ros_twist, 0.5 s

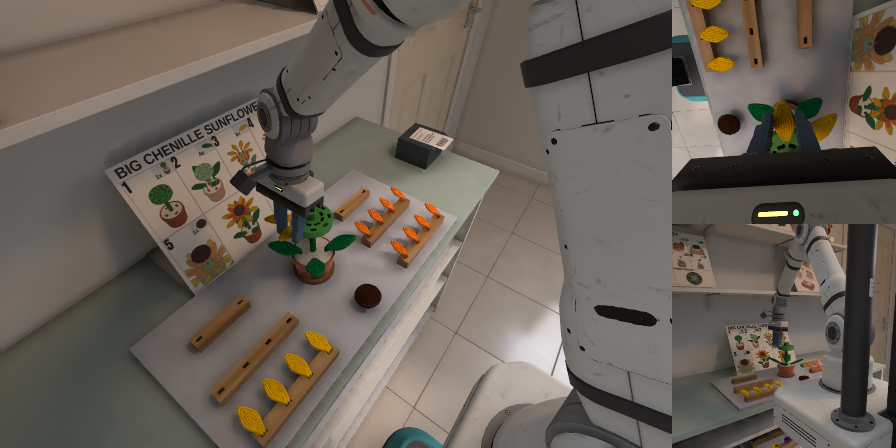R 552 -67 185, 0 10 -100, 100 3 0, 27. Base. Camera 218 222 644, 43 -55 -71, -78 -63 2

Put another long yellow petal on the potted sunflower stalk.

twist: {linear: {x: 0.000, y: 0.000, z: 0.009}, angular: {x: 0.00, y: 0.00, z: 0.00}}
gripper: {position: 0.042}
cmd_vel: {linear: {x: 0.000, y: 0.000}, angular: {z: 0.000}}
